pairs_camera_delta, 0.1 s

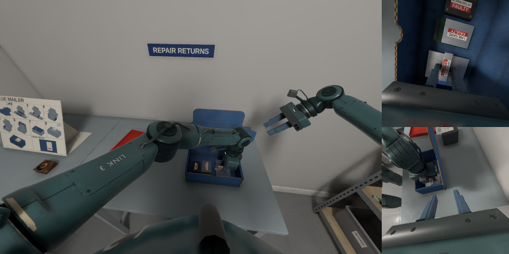R 333 6 543, -66 51 55, 13 -64 76, 40. L 159 193 614, -13 74 65, 12 -64 76, 29. Base. Head 7 40. Camera 578, 0 -76 -65

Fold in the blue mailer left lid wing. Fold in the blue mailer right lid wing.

R: position x=-6 y=+5 z=+3 | L: position x=+0 y=-5 z=-4 rotation rx=+0.1 ry=+0.1 rz=+0.0 | base forward=+0 left=+0 turn_left=+0.0
